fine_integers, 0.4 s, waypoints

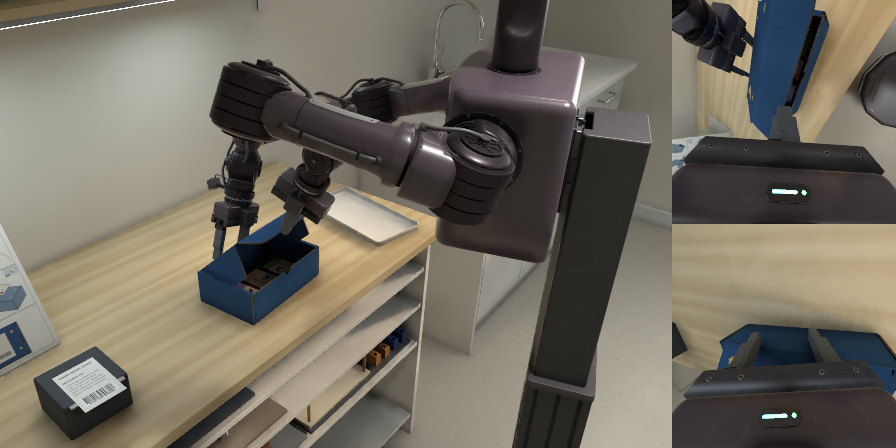R 641 -95 69, 8 33 -94, -20 -92 -34, 70. L 456 -23 215, 45 -10 -89, -89 2 -46, 0. Base. Camera -35 983 850, 31 -81 -49, -93 -36 1
64052,-9457,6889,-27817,2976,-669,6950,45556,-2304,21464,-19450,20408,-5756,0,0,0,0

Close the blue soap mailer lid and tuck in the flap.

63868,-9342,6702,-27811,2894,-536,6915,46159,-2339,17483,-19561,20305,-5710,49,-2,-3,0
